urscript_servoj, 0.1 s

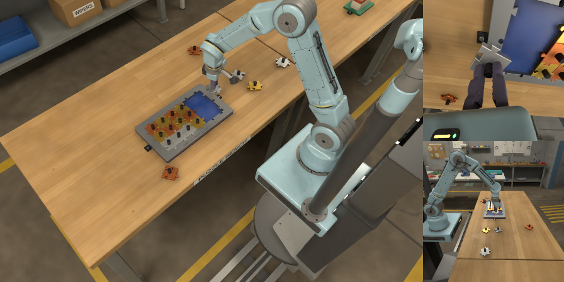R joints -6 30 10 109 -21 49 -16, 526 107 89, 0 -1 -100, -39 92 0, 13. Torso joints 503. Base. Camera -117 735 1060, 39 -38 -84, -68 -73 1
servoj([-0.0997, 0.5240, 0.1729, 1.8953, -0.3596, 0.8590, -0.2792])
rq_move(208)
set_torso([0.503])
set_base([0.000, 0.000, 0.0000])

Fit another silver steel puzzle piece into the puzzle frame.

servoj([-0.1161, 0.4887, 0.2318, 1.9811, -0.3874, 0.8080, -0.3743])
rq_move(254)
